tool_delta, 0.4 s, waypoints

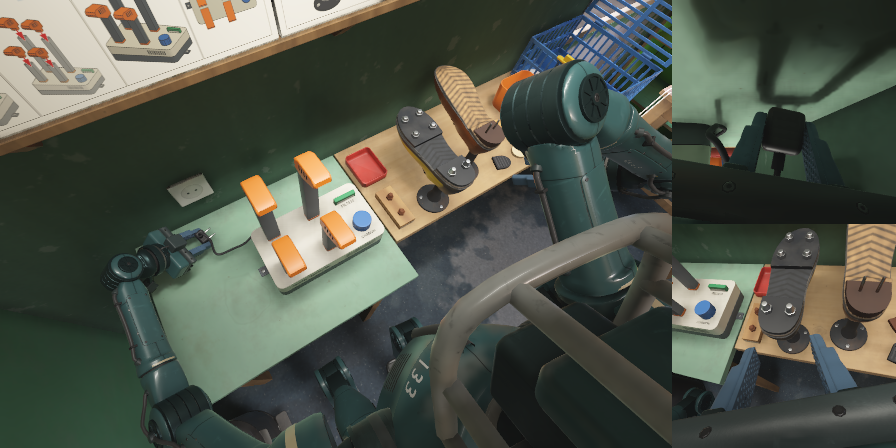R 394 539 379, -61 65 46, 61 1 80, 52. L -332 766 316, 40 67 63, -70 -22 68, 35. Base. Camera 797, 1 90 43, 100 -2 0

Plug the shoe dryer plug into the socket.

R500500500 L487495480499524538487 B500500500
